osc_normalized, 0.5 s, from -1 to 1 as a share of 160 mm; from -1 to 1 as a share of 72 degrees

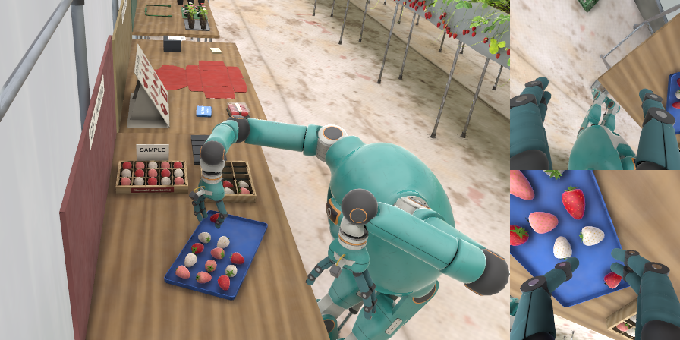R 524 -131 73, -1 -1 -100, 53 -85 0, 46, tips 0 -32 146, 12 31 147, -12 31 147. L 376 412 226, 0 0 -100, 59 -81 0, 126, tips 0 75 145, 12 -74 147, -12 -74 147. Camera 905 1157 1027, -32 -81 -50, -94 32 8

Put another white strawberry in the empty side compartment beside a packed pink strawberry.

[0.459, 0.594, -0.030, 0.002, 0.001, 0.171, 0.27, 0.000, 0.000, 0.000, 0.000, 0.000, 0.000, 0.000, 0.000, 0.000, 0.000, 0.000, 0.000, 0.000, 0.000, 0.000, -1.00, 0.000, 0.000, 0.000, 0.000, 0.000, 0.000, 0.000, 0.000, 0.000]
